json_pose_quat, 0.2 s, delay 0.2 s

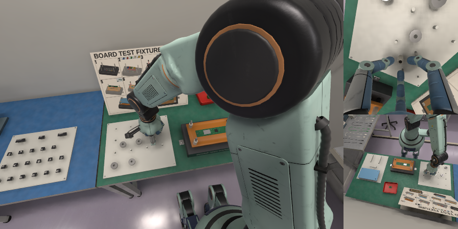R 350 229 50, -1 -1 -100, 100 0 -1, 33, tips 0 -25 146, 22 12 146, -21 12 146. Base. Head -10 56. Camera 51 198 643, 55 -10 -83, -17 -98 0
{"arm": {"position": [0.350, 0.229, 0.050], "rotation": [0.000, 0.709, 0.706, -0.006], "gripper": 0.033, "thumb": [0.000, -0.025, 0.146], "index": [0.022, 0.012, 0.146], "middle": [-0.021, 0.012, 0.146]}, "base": [0.000, 0.000, 0.000], "head": [-0.175, 0.976]}

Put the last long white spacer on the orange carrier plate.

{"arm": {"position": [0.350, 0.229, 0.034], "rotation": [0.000, 0.708, 0.706, -0.004], "index": [0.021, 0.012, 0.147], "middle": [-0.021, 0.012, 0.147]}}
